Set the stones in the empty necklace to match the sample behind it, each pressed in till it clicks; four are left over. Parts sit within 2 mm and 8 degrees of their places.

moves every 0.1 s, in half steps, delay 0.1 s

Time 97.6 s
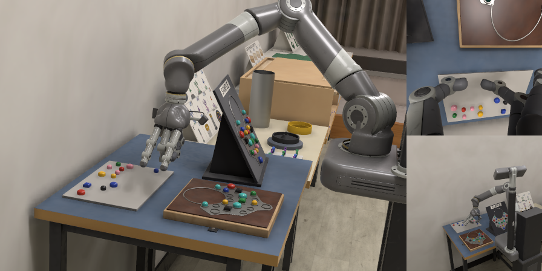C517 R481657679496599488469488406025t500475658i530624657m500523660r470625657e566547720

R418508558
R418510558499498503500
R418512558e454562499
R419516557501498502500e452568493
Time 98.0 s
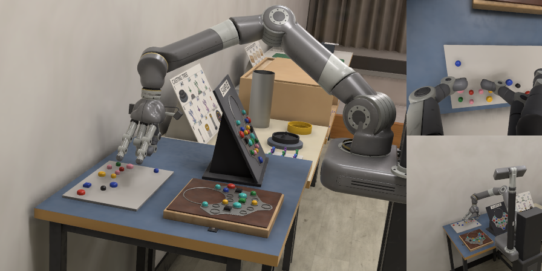C517 R462659692497599487470487405025t500475658i530624657m500523660r470625657e556559721

R425520555501498502500
R439524543
R456526532
R473524518
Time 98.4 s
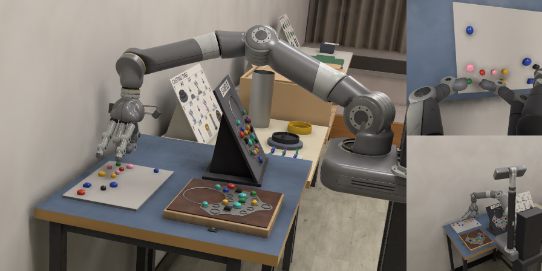C517 R446663703497599486472486405025t500475658i530624657m500523660r470625657e545574718

R488520506
R496510502501500502500
R498502501
hold
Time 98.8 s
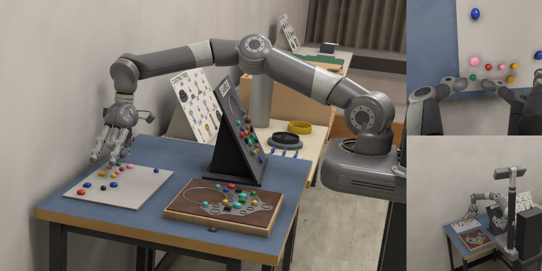C517 R442667706497599487472486405025t500475658i530624657m500523660r470625657e542580716

hold
R499512498t500505500m500495500
R498524496
R496526497m500495500
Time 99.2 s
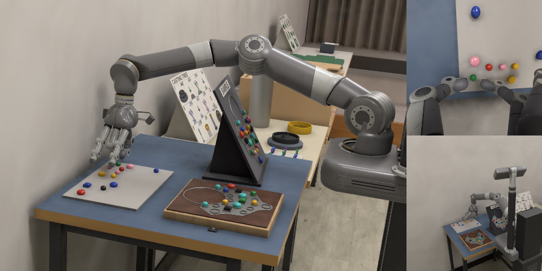C517 R442669706496599487472486405021t500477658i530624657m500521660r470625657e542580716

R500516500t500503500m500495500
Rt500503500m500495500
R500500500t500503500m500495500
Rt500504500m500495500
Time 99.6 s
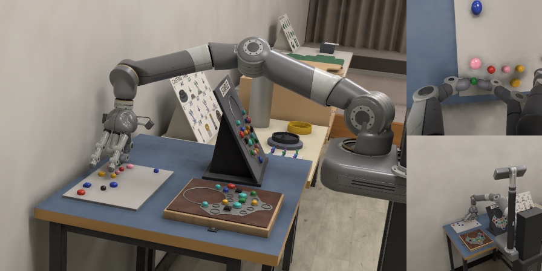C517 R442672706496599487472486405011t500481658i530624657m500515660r470625657e541582716

Rt500504500m500495500
Rt500500499m500498499r500499501
Rt500501498i500495504m500497497r500496503
R500500500i500493506r500494505
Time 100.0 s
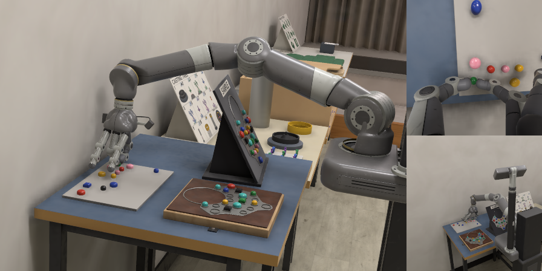C517 R442672706496599487472486405008t500482659i530624657m500513661r470624657e541582716

R502488499t500503499i500493506m500495498r500494505
R505474497i500493505r500492506
R519466484500502500500i500493505r500493505
R535464468500506500500
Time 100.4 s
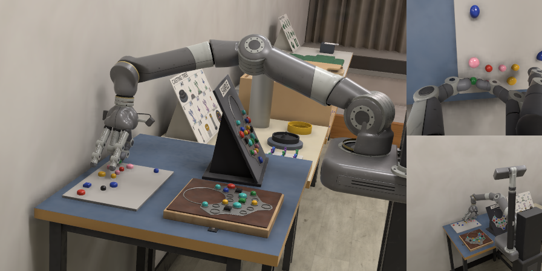C517 R443669705496599487472486405008t500482658i530615665m500513661r470616664e542580716

R555466449500508500500i500497502r500496502
R569470437497508499500e549432520
R575476432499510498500e548438516
R577482431499510498500
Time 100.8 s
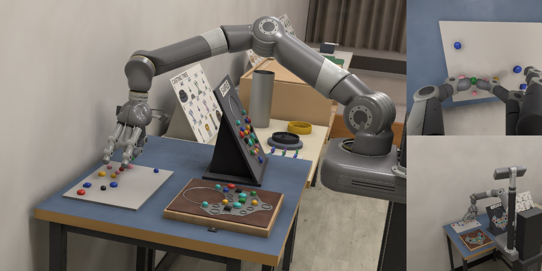C517 R455662693495599487466486407008t500482658i530611667m500513661r470610667e550566719

R578486428499510498500
R576488429499510498500
R576490429499510498500
R576492429497510499500
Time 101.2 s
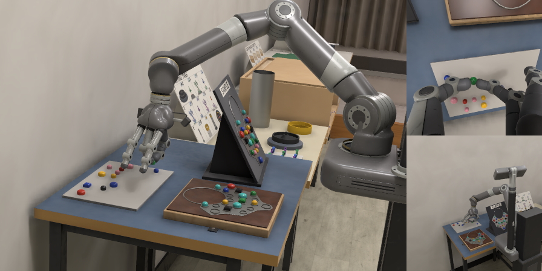C517 R472659677494599488459487410008t500482658i530611667m500513661r470610667e560552719

R576494429499510498500e533458485
R578494428499508498500
R578496428499508498500
R577498431500510500500
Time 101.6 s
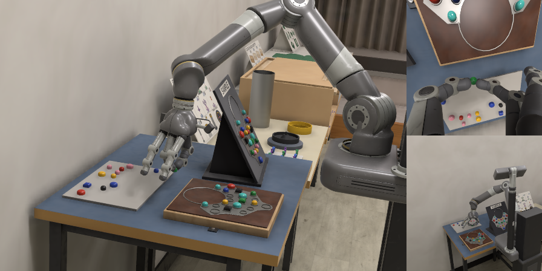C517 R489658662493599488452486413008t500482658i530611667m500513661r470610667e568542714

R576500429500510500500
R576500429499510498500
R576502429499510498500e521472467
R576502429497510499500
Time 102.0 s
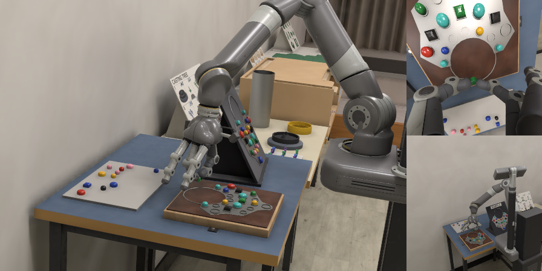C517 R506658646492599489445486418008t500482658i530611667m500513661r470610667e574533705

R578504428497510499500
R578506428499508498500
R574510430499508498500
R569514437500510500500
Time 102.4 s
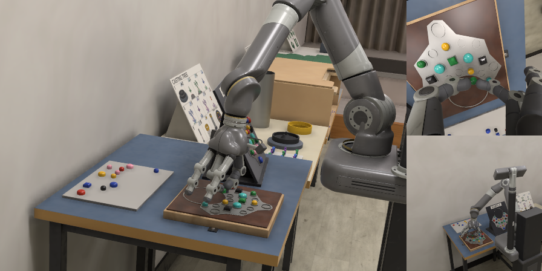C517 R523659630491599489439486422008t500482658i530611667m500513661r470610667e578526696

R558516447500508500500
R544518459499504498500
R524520476
R510520493
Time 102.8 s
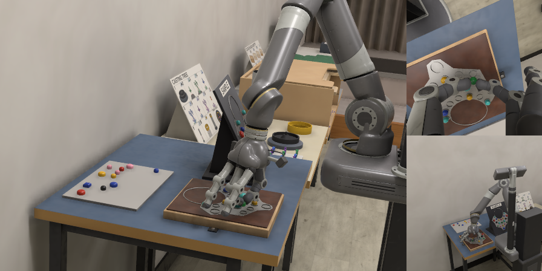C517 R535663620491599490435486425008t500482658i530611667m500513661r470610667e580523685

hold
R500502500498500501500
hold
R500500500
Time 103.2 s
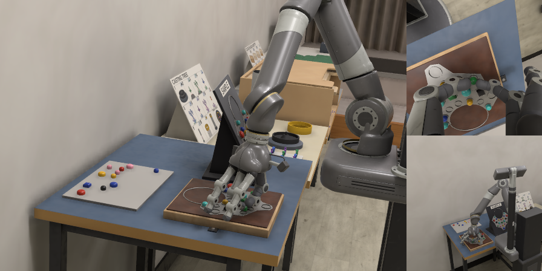C517 R535665619491599489435486426008t500482658i530611667m500513661r470610667e578524684

Rm500493496r500501500
R499504498t500507497i500499501m500487492r500500501
R497508499t500511494i500496503m500482488r500496503
R497510499t500512493i500492505m500480486r500492505
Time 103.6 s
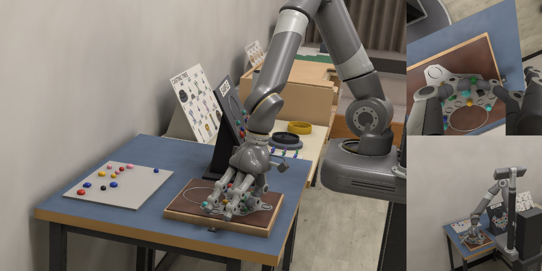C517 R535665619491599489435486425008t500482659i530611668m500513661r470611667e577524684

R500512500502500499500t500513493i500492505m500479486r500492505
R500514500505500497500i500493504r500492505
R499520498508500494500i500494503r500493504
R499520498t500513493i500495502m500479488
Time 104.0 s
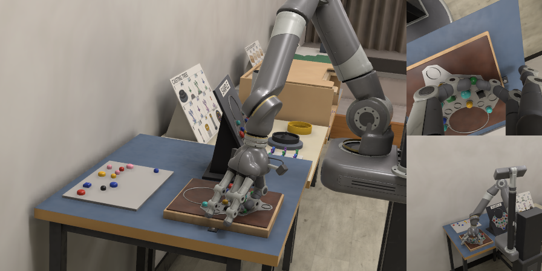C517 R535667619492599492434489425008t500482658i530602673m500514660r470601673e575525682

Ri500495502
Ri500496502r500498501
hold
R500516500t500510495m500484492
R500506500t500503499i500501499m500494498r500500499
R499492503t500499500m500501500r500501500e501500511
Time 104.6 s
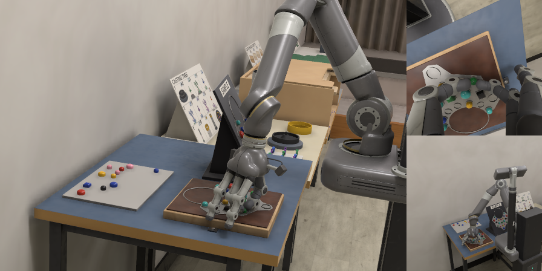C517 R535667619493600493434491425009t500481657i530595676m500513659r470597676e574526682

R486478516t500498500m500502500e510496524
R471466535500498500500t500496500m500504500r500501500e521492532
R454468555500494500500t500493500i500511495m500509500r500509494
R441476569498492501500t500495500i500519489m500508500r500514492
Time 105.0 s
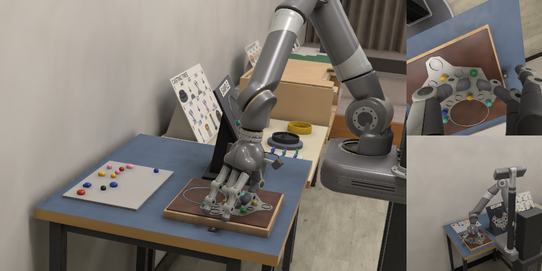C517 R532663623494600493435491425012t500480658i530596675m500515660r470599675e576526686

R434482577498492501500i500519488m500506500r500516490
R434486577500494500500i500516489r500514490
R436492576500494500500i500511492r500506495
R435494579500492500500i500506495r500506495
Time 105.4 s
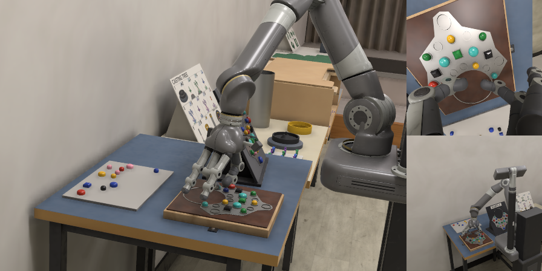C517 R518658639494599492440490421024t500475657i530618663m500523660r470614666e578527697

R436496580498492501500i500503497e490526550
R437496578499494503500r500505496e487528549
R437498578501494502500i500504496r500505496
R437502578501492502500r500505496
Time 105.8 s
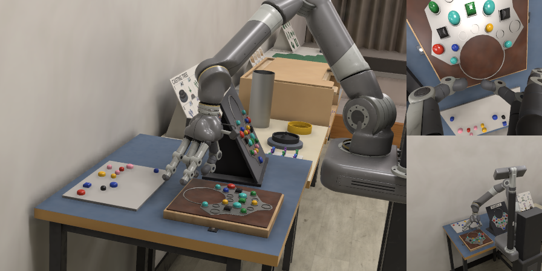C517 R504657656494599490444488418025t500475658i530621660m500523660r470618663e576533709

R437504579499492503500r500505495
R438506581498494501500i500503497
R439508583500494500500r500504496
R440512580501492502500
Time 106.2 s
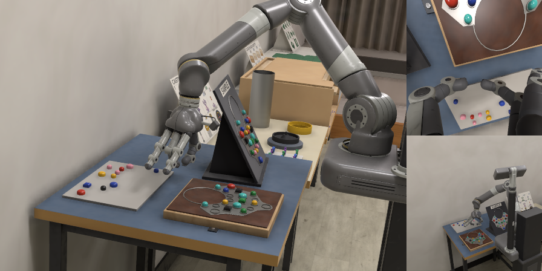C517 R490658674494599489449487415025t500475658i530621660m500523660r470620661e572540718

R443516577499494503500
R448522574499494503500i500503497
R458528562501494502500e480544526
R469528545501496502500r500505496
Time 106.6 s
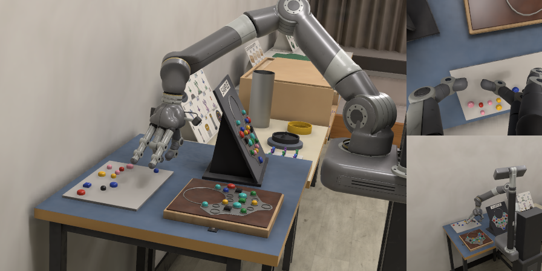C517 R477661691494599487454486412025t500475658i530620661m500523660r470621660e567550724

R483524524i500503497
R494520510r500503497
Ri500503497
Ri500506494
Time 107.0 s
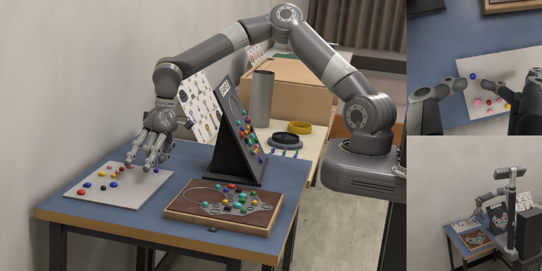C517 R473667698494599487456486411025t500475658i530618663m500523660r470625657e564556727

hold
R500500500
R500504500t500504500m500496500
R497514499t500505500m500495500
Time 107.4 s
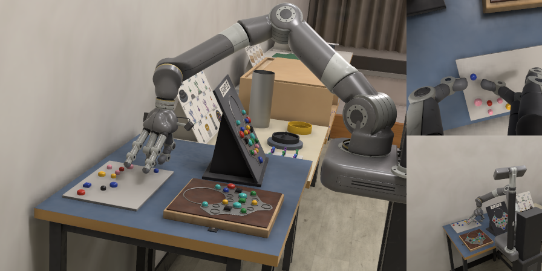C517 R473667698494599488456486411025t500475658i530619662m500523660r470625657e564556727

R495524496
R496524497t500504500m500495500
R500514500m500495500
R503506501t500503500m500495500
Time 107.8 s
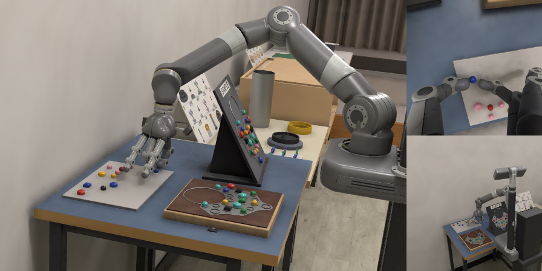C517 R472671697494599488456486411015t500479658i530619662m500518660r470625657e562558727

Rt500503500m500495500
Rt500504500m500495500
Rt500499500m500499500
Rt500501499i500504497m500497498r500497503
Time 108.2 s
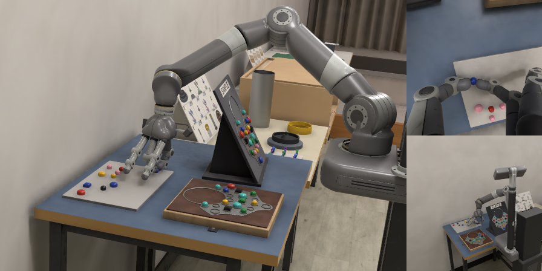C517 R472672697494599488456486411008t500482658i530619662m500513661r470625657e562558728

Ri500501499r500493506
R500498500t500503499i500499500m500496498r500493506
R500488500i500497502r500495504
R502474495500498500500i500494504r500495504
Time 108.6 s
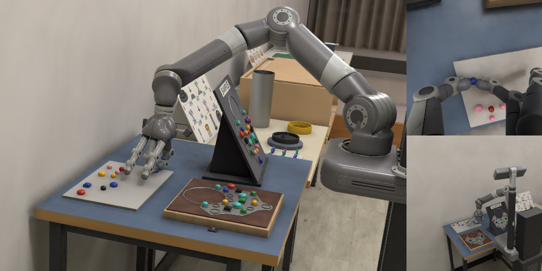C517 R473672697494599488456486411008t500481658i530619662m500513660r470619662e562558727

R512462480500494500500t500502499i500493505r500495504
R525456460500490500500
R541460436500484500500
R554468421500480500500e523464484
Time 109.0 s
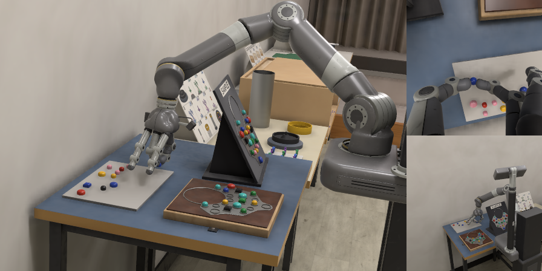C517 R475665693494599487460486410008t500482658i530612666m500513661r470614666e565553726

R558476412500478500500e519468484
R557482410499478498500
R557486410499478498500
R559490409499478498500
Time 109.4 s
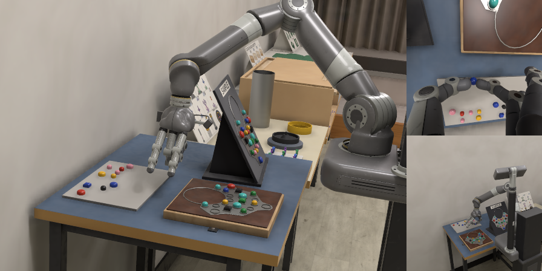C517 R487659674496599487475486404008t500482658i530611667m500513661r470613666e569545721

R561494408499476498500
R560498406499476498500
R558502407499478498500
R559506409499478498500e487496475
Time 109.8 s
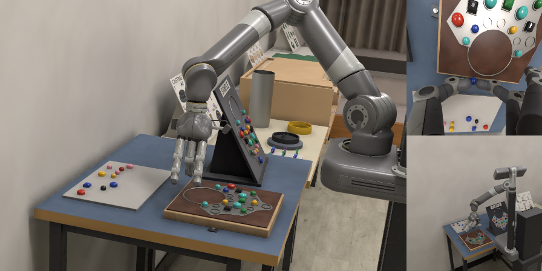C517 R501658654498599487492487401008t500482658i530611667m500513661r470613666e570540714

R556508413498478501500e484500474
R553512419498480501500
R546518431500482500500
R534524449499486498500
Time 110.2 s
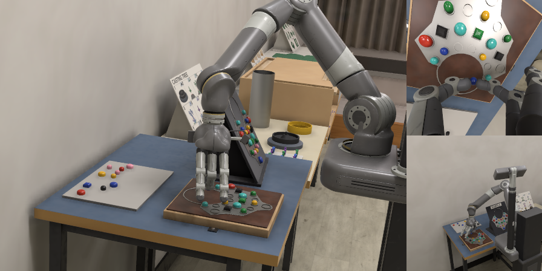C517 R513660634500599486508486401008t500482658i530611667m500513661r470613666e567539708

R518524473
R506520490
R504510498500498500500
hold
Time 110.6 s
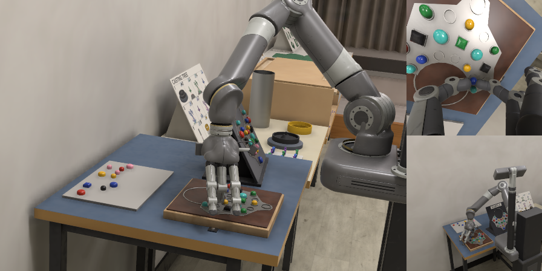C517 R518665627502599486514486402008t500482658i530611667m500513661r470613666e562540704

R500500500498500501500
hold
hold
R497504499t500503498m500494497r500501499
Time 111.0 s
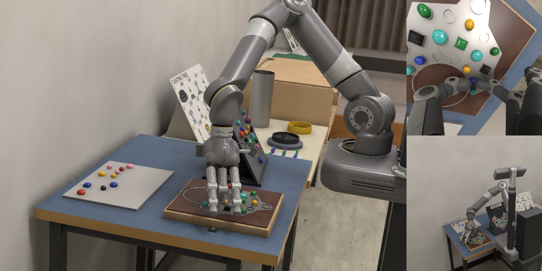C517 R518665627502599486515486402008t500482658i530611667m500513661r470613666e562540704

R496508500t500507497i500499501m500488494
R498510501t500511494i500495503m500482489r500498501
R500512500502500499500t500512493i500492505m500480487r500493504
R500516500507500501500i500492505r500492505
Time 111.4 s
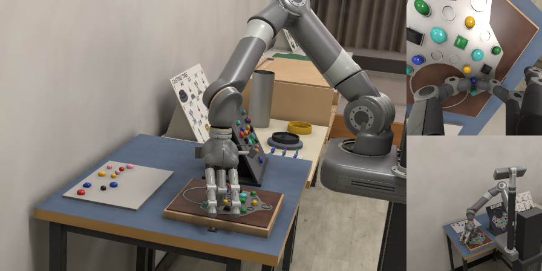C517 R517666627502599486515486402008t500482658i530610668m500513661r470613666e561541704

R499522498510500502500t500512493i500492505r500492505
R499520498507500501500i500493504m500479488r500492505
Rr500492504
hold
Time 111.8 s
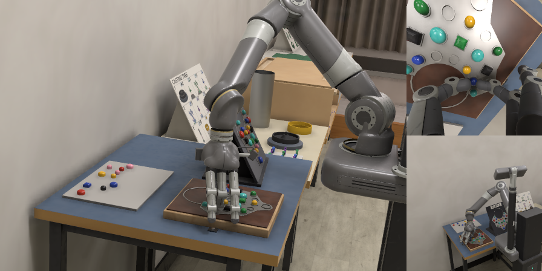C517 R518667627501600491515491402009t500482657i530601674m500514659r470603672e560540700

Rm500480490r500496502
R498516501t500510496m500484493r500498501
R500506500t500503499i500499500m500494498r500501500
R497492504t500499500i500501500m500501500r500502499
R483478515t500498500i500501500m500502500
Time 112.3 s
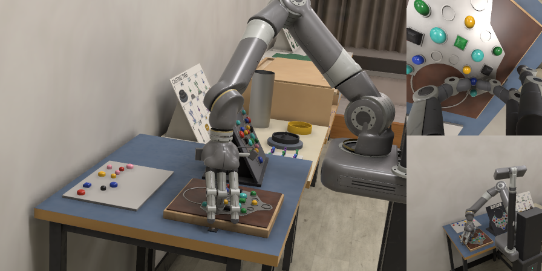C517 R518667627501600491515491402008t500481657i530600674m500513659r470597675e561540700

R467466533t500496500m500504500
R450466551500498500500t500493500i500507496m500508500r500509495
R435476563i500513492m500508500r500516490e502514539
R429484568497498499500i500513491r500516490
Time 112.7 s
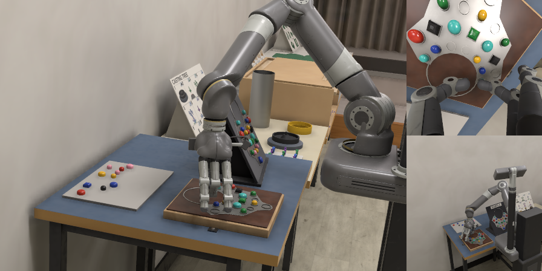C517 R511661633501600491516491402016t500478657i530603673m500518660r470601674e564539703

R428488571497498499500t500498501i500510493r500515489
R427490569500498500500i500506495m500501501r500511492
R428494569500498500500i500507494r500507494
R428496569500498500500i500505496r500504497
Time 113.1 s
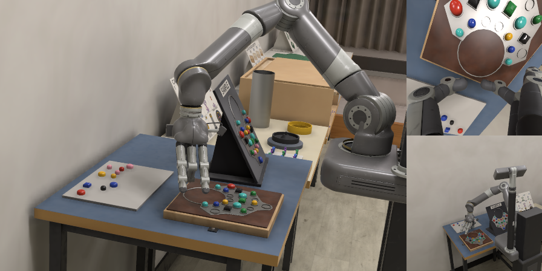C517 R495658649502599489517489402026t500474658i530615665m500523660r470620661e562545711

R428498571500498500500i500505496r500502498
R427498569498496501500i500505496
R428500569i500505496e477540516
R428504571i500505495e475542513
